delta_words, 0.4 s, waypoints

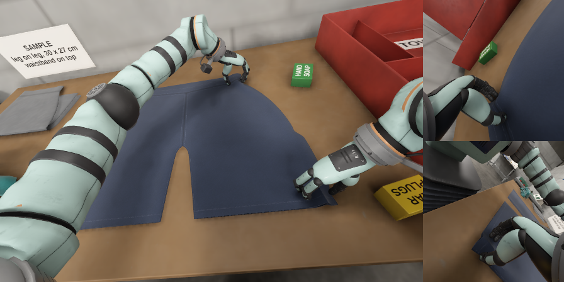R 151 364 156, -1 100 0, -100 -1 -5, 34, tips 13 16 105, 18 62 105, 3 63 105. L 26 363 557, -1 99 14, -98 2 -22, 33, tips 12 -16 104, 18 -61 105, 4 -61 105. Base. Head 26 32. Camera 1177, -12 76 64, 99 15 0

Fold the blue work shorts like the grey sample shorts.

R left 4 down 2 tipaway 0 close 13t500506500i500492500m500493500 L left 5 down 3 tipaway 0 close 13t501494500i500508500m500508500 B500500500 E500500
